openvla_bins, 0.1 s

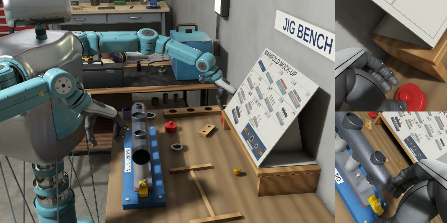R -176 79 1003, 2 91 42, 90 -20 39, 51, tips 15 13 124, 21 80 125, 4 79 125. L 262 -17 1546, 1 91 42, -97 -9 23, 28, tips 15 -25 124, 21 -68 125, 4 -68 126. Base. Camera 713, -1 -90 -43

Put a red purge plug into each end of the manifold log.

128 128 128 128 128 128 137 128 128 128 128 128 128 128 128 128 128 134 130 128 128 128 75 128 128 128 128 128 128 128 128 128 128 128 128
